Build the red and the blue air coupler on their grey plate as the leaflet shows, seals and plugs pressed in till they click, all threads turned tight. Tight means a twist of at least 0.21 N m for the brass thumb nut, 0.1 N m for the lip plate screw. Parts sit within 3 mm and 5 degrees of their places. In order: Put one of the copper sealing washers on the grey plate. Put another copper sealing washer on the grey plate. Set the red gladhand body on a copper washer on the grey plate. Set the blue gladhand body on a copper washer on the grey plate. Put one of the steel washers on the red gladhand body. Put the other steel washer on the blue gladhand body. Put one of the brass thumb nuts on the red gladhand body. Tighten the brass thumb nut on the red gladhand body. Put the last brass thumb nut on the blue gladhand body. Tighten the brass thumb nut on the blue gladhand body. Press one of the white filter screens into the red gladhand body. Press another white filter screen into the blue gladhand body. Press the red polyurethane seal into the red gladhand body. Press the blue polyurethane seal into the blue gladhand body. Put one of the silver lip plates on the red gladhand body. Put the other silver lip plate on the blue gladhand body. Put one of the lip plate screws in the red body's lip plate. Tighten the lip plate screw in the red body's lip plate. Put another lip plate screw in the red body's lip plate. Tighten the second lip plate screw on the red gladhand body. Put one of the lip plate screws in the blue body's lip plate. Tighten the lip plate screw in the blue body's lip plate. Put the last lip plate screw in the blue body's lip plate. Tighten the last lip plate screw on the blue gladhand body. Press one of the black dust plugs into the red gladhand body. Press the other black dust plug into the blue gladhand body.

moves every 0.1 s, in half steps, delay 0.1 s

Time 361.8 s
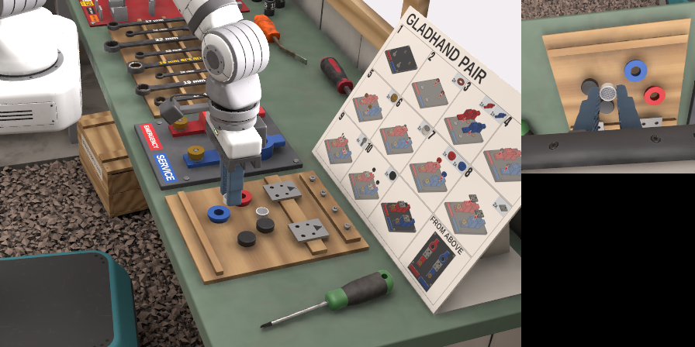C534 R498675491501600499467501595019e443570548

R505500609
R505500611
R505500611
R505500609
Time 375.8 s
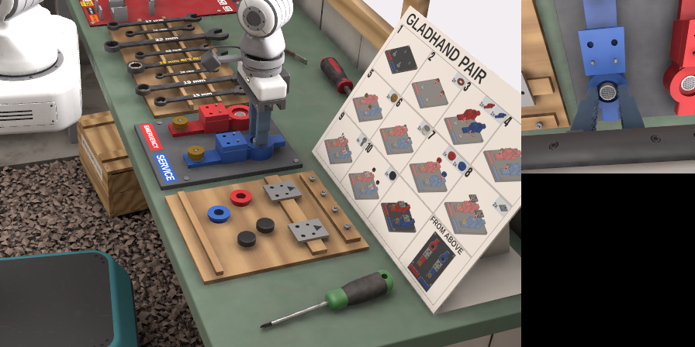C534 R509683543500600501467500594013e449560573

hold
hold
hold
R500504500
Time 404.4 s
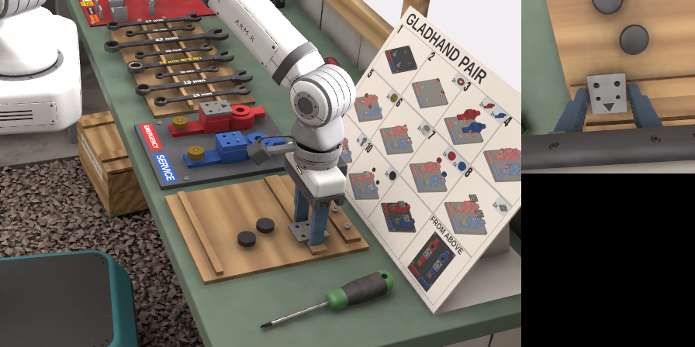C534 R528690488500600500466500594042e463594543

hold
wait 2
R500488500
R498472500
R494446509
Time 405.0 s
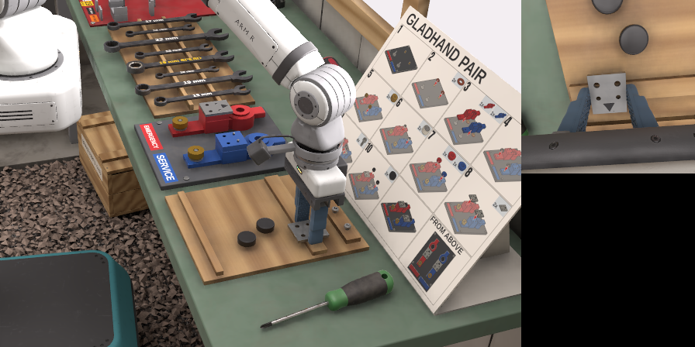C534 R528688488500600500466500594041e462593544

R485430524
R472440551
R459466574
R451488588
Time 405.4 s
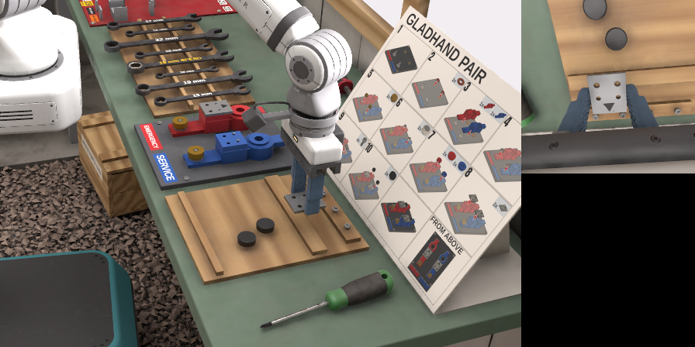C534 R524677496501600500466500594041e456579551

R449496588
R447500589500502502500
R449500588
R450498590502502500500
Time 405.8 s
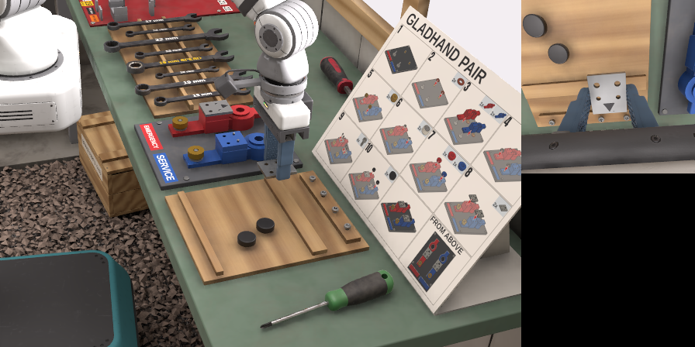C534 R513676514500600500466500594041e449565562

R449498588
R449500587
R454502581
R466510560
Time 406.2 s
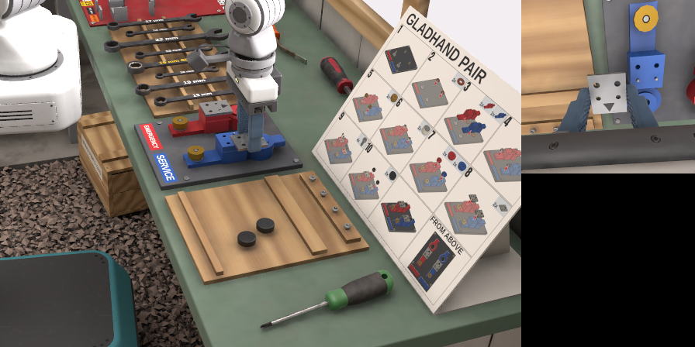C534 R504676531501600500467500594041e443558570

R479518535
R493516514
R499510504
hold
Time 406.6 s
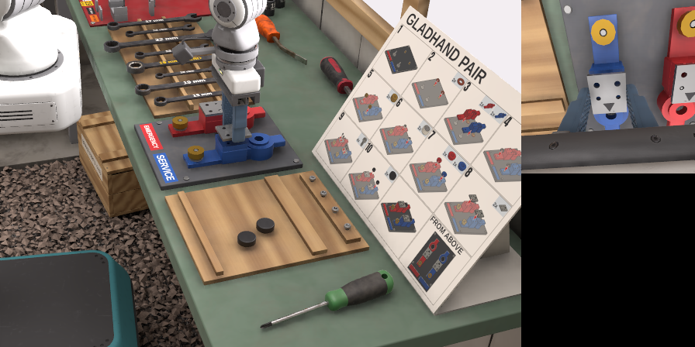C534 R498679540500600501467500594041e441556573

hold
hold
R500500500
hold
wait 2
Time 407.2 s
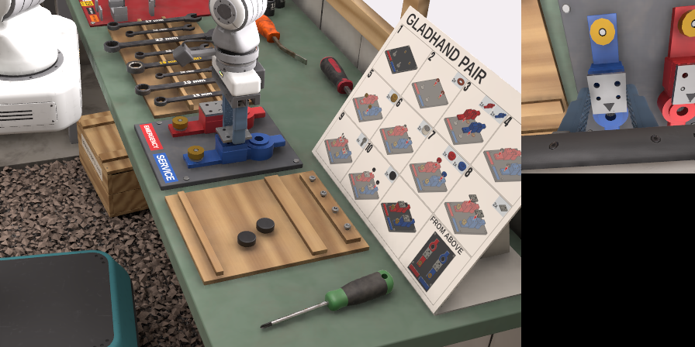C534 R498680540500600501467500594041e441556573

hold
R500500500
R500504500
R500508500
R500510500
R500510500
hold
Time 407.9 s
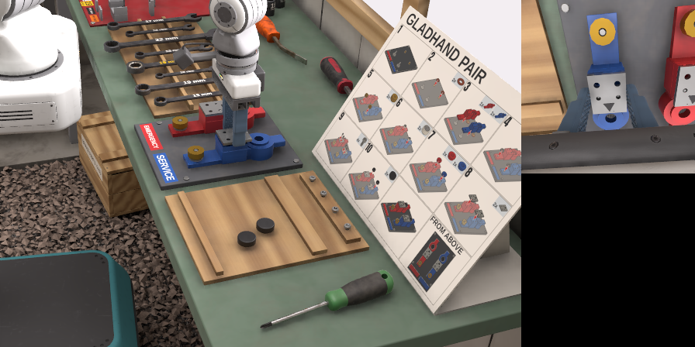C534 R499681540500600501467500594041e442557573

hold
R500502500500500500510
R500502500500500500507
hold
hold
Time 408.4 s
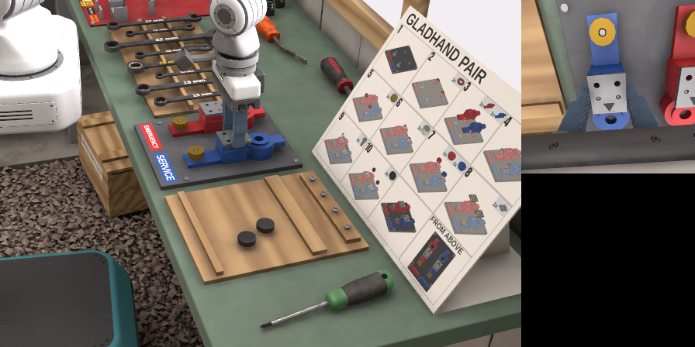C534 R499682540500600500467500594044e442557573

R500498500
R500488500
R509480494
R533472483
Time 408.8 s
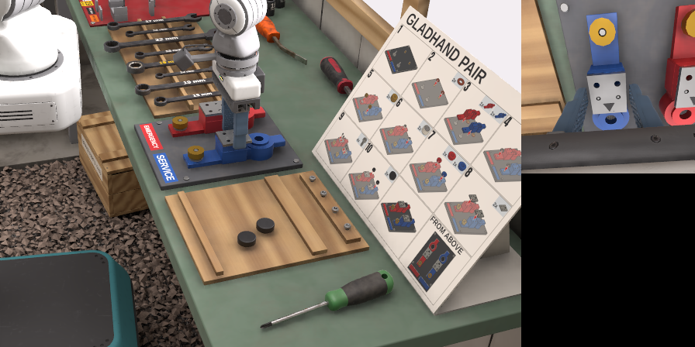C534 R499681540500600500467500594048e442556573

R557476470
R575486459
R584496453500500500470
R588500453
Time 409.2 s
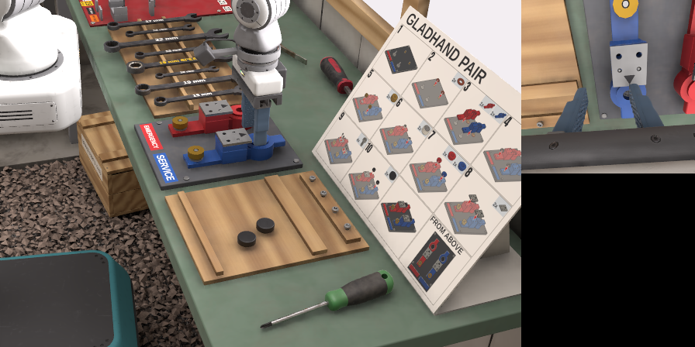C534 R511676533500600500467500594048e449562569

R587506455
R579520459
R562534466
R535540480
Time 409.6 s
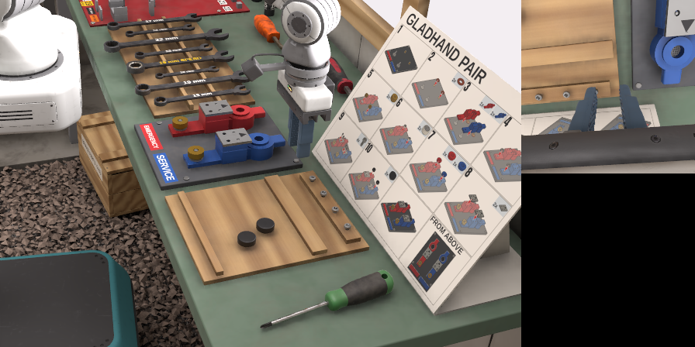C534 R527678524500600501467499594021e458572564

R511534494
R500520500
R498508500
hold
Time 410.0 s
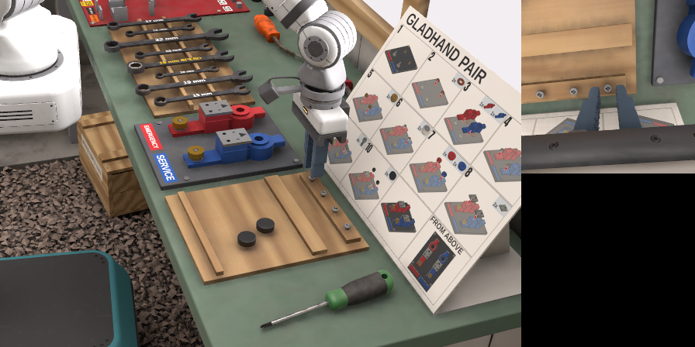C534 R532685522500600500467500594018e463578561

hold
R500500500
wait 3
R498506498
R498512498
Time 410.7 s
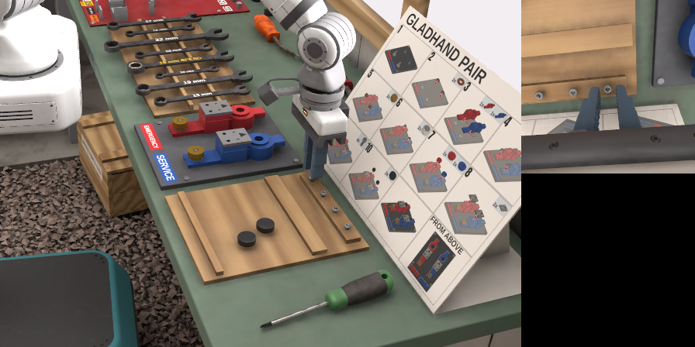C534 R532686522501600500467500594018e463578561

R500516500
R500516500
hold
hold
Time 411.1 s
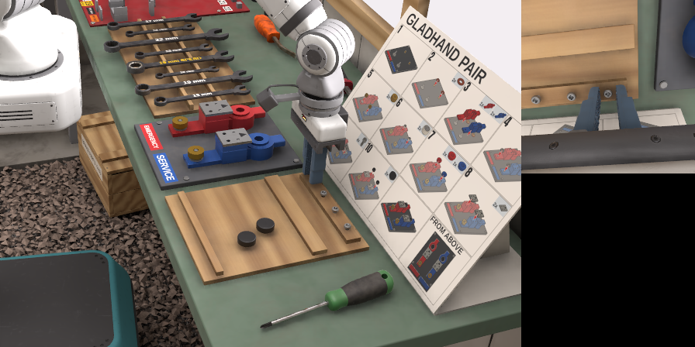C534 R531689522500600500467500594018e464579561

hold
R500500500500500500482
hold
hold
hold
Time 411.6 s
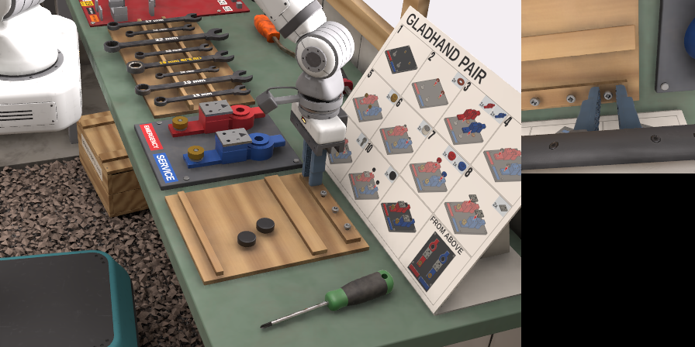C534 R531689522500600500467500594010e464579561

hold
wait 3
R500488500
R498470502
R493442506
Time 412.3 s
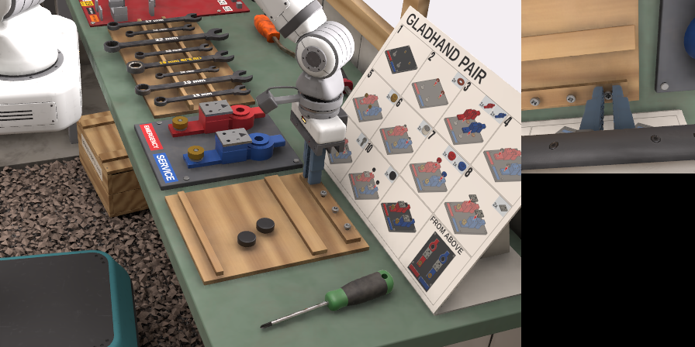C534 R531688522500600500467500594010e463578561

R483424516
R461432537
R437458560
R423482572
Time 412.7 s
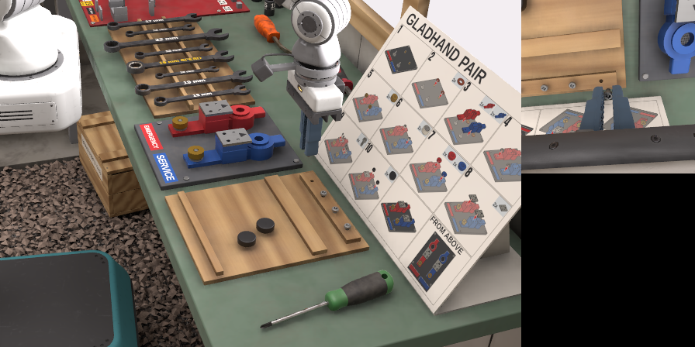C534 R526674527501600500467500594010e454566568

R422496574
R422500576
R420500576
R418500577500502502500
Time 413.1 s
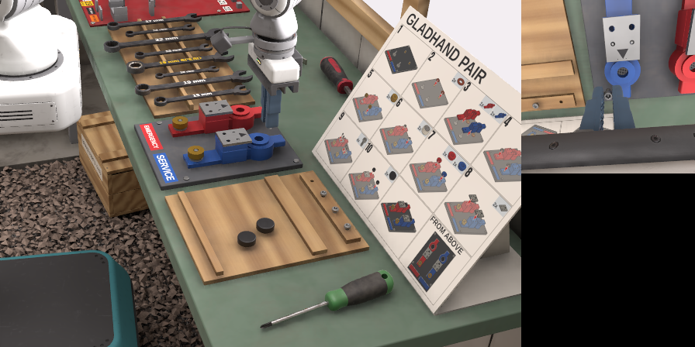C534 R511673541501600500467500594010e445558575

R420500576
R422500574
R425502571
R444510553
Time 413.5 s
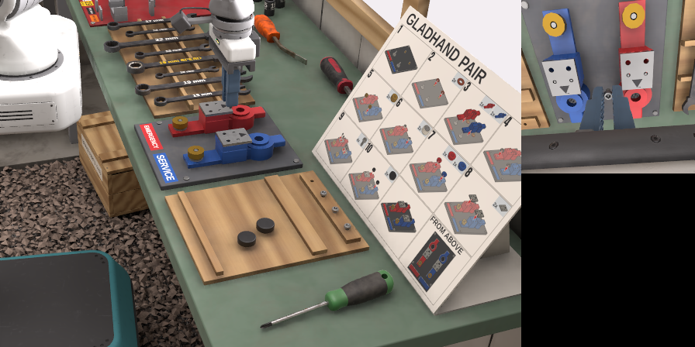C534 R494673557500600500468500595010e433549584

R468518531
R486518513
R497512505
hold
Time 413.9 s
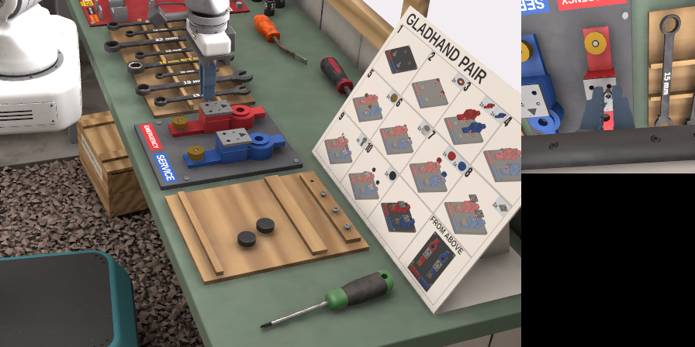C534 R486676565500600500468500595010e429547587

hold
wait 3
R500500498
R498502498
R498504498
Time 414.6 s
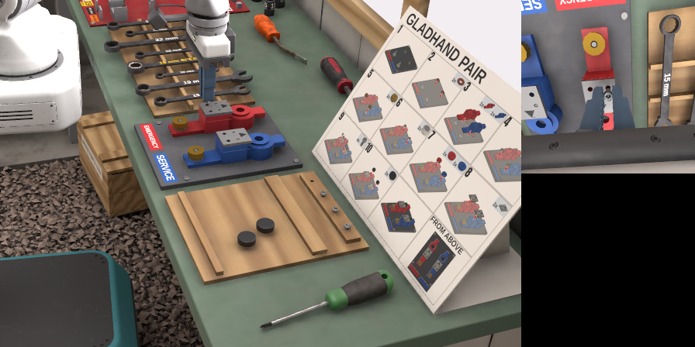C534 R486677565500600500468500595010e430547587

R498508500
R500512500
R500512500
R500512500
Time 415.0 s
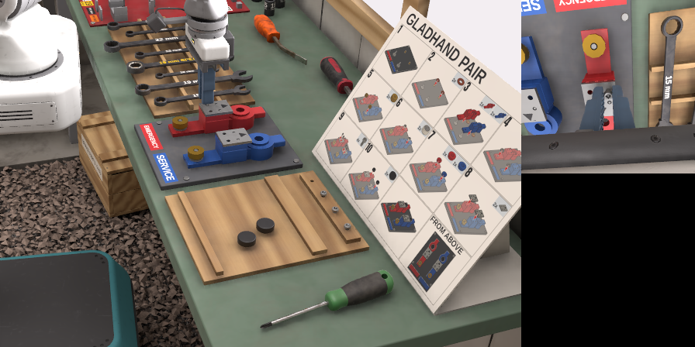C534 R486679565500600500468500595010e431548586

R500508500
hold
R500500500
hold
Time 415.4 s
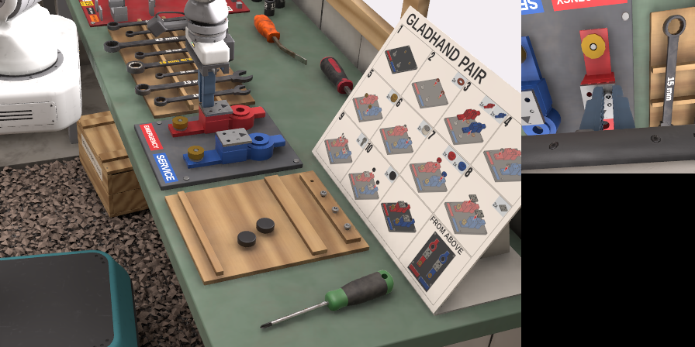C534 R486680565500600500468500595010e432548586

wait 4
R500500500500548500500
R500500500500598500500
R500500500502622500500
R500500500502622500500
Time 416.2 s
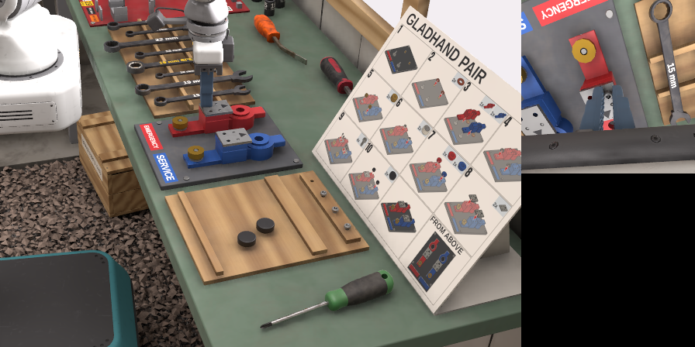C534 R486680565500600500512500599010e432548586

R500500500500622500500
R500500500500618500500
R500500500500590500500
R500500500500560500500
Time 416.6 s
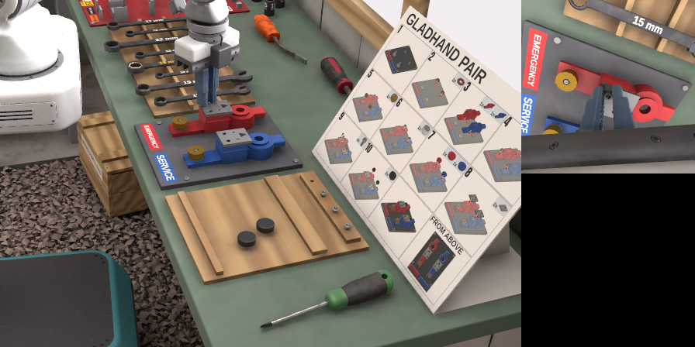C534 R486680565500600500583500556010e432548586

R500500498500544500500
R500500498502542500500
R500500498502540500500
R500500498500546500500
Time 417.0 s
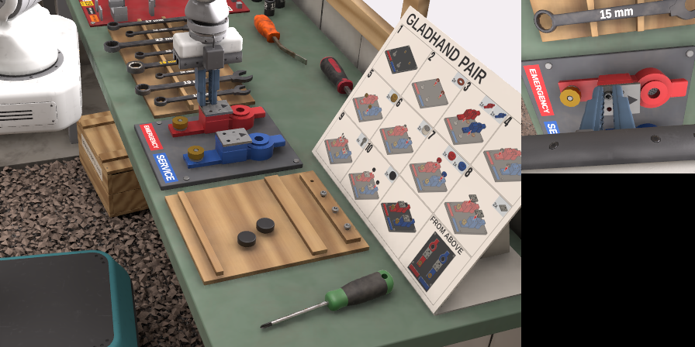C534 R486680565500600501596500529010e432548586

R500500498500572500500
R500500498500602500500
R500500498500620500500
R500500498500622500500
